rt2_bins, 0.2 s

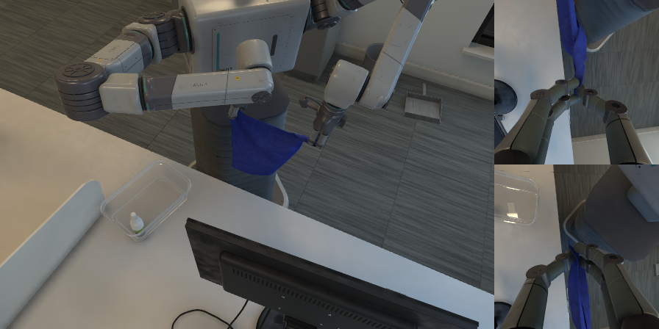R 276 -99 320, -29 -7 -95, -68 71 16, 0, tips 0 -7 146, 12 4 147, -12 4 147. L 449 76 322, -15 0 -99, -62 78 9, 0, tips 0 7 146, 12 -4 148, -12 0 146. Camera 1004 -353 1080, -56 23 -79, 33 94 4

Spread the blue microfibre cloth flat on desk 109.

0 124 132 126 126 130 128 255 128 128 128 128 128 128 128 128 128 124 132 125 128 128 128 255 128 128 128 128 128 128 128 128 128
